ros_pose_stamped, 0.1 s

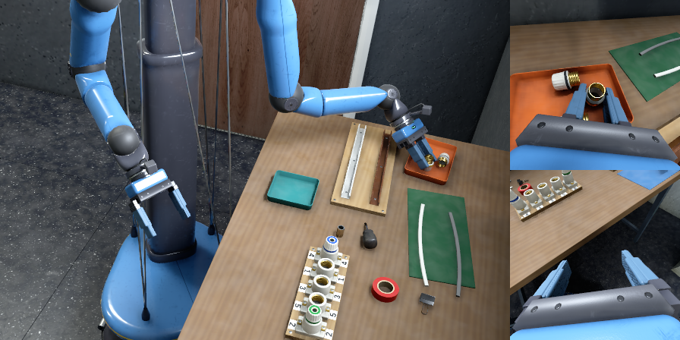R 362 -142 880, 71 28 -65, 40 -92 3, 94. L 284 663 829, 73 32 -60, 41 -91 0, 33. Base. Camera 1441 -435 1959, -70 33 -63, 37 93 8
right_pose: {position: {x: 0.3617, y: -0.1422, z: 0.8798}, orientation: {x: -0.887, y: -0.191, z: -0.414, w: 0.071}}
right_gripper: {position: 0.0940}
left_pose: {position: {x: 0.2838, y: 0.6631, z: 0.8290}, orientation: {x: -0.876, y: -0.187, z: -0.436, w: 0.092}}
left_gripper: {position: 0.0328}
base: {forward: 0.0000, left: 0.0000, turn_left: 0.000}

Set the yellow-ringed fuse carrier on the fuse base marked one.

right_pose: {position: {x: 0.3616, y: -0.1422, z: 0.8798}, orientation: {x: -0.887, y: -0.191, z: -0.414, w: 0.071}}
left_pose: {position: {x: 0.2840, y: 0.6633, z: 0.8309}, orientation: {x: -0.882, y: -0.183, z: -0.425, w: 0.091}}
left_gripper: {position: 0.0000}
base: {forward: 0.0000, left: 0.0001, turn_left: 0.000}
